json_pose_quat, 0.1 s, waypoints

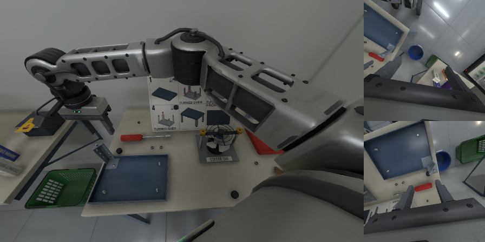R 462 94 185, 2 0 -100, 44 90 1, 55. L 369 350 310, 0 0 -100, 0 100 0, 110. Base. Head -26 46. Camera 113 -35 496, 63 -30 -72, -44 -90 0
{"right": {"position": [0.462, 0.094, 0.185], "rotation": [0.008, 0.226, 0.974, 0.004], "gripper": 0.055}, "left": {"position": [0.369, 0.350, 0.310], "rotation": [0.001, 0.000, -1.000, -0.001], "gripper": 0.110}, "base": [0.000, 0.000, 0.000], "head": [-0.450, 0.798]}

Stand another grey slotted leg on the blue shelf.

{"right": {"position": [0.460, 0.071, 0.198], "rotation": [0.008, 0.208, 0.978, 0.001]}, "left": {"rotation": [0.002, 0.001, -1.000, 0.003]}, "head": [-0.452, 0.796]}
